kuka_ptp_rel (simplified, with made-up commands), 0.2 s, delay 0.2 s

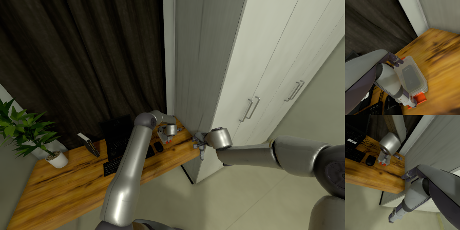R joints -30 38 119 -109 13 97, 492 79 240, 0 0 -100, 83 56 0, 106, tips 16 -12 136, 28 115 137, 6 116 138, -18 116 134. L joints 9 60 71 90 -45 -71, 646 389 53, 8 12 -99, -57 -81 -15, 106, tips 17 12 136, 28 -115 137, 5 -115 138, -18 -116 134. Camera 48 37 803, 72 34 -61, 43 -90 0

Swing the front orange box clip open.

L: PTP_REL {A1 -0.36, A2 0.55, A3 0.45, A4 -1.93, A5 -0.87, A6 2.08}
